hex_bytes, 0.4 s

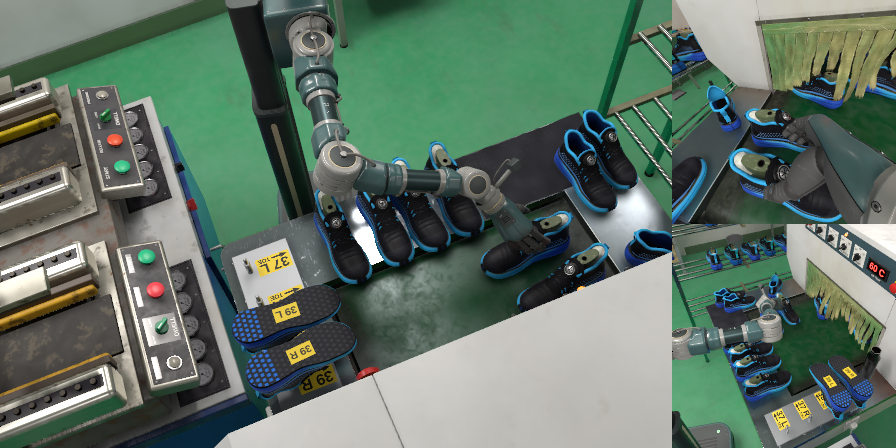R 312 1570 907, 56 78 28, 36 7 -93, 80, tips 15 0 125, 21 94 125, 4 94 125, -12 96 122, -28 96 107. Base. Camera 1711, -10 85 51, 99 11 0

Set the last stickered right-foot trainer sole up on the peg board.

72D8089777DD7D37E62A3800800800800800800800800800800800800800800800800800800
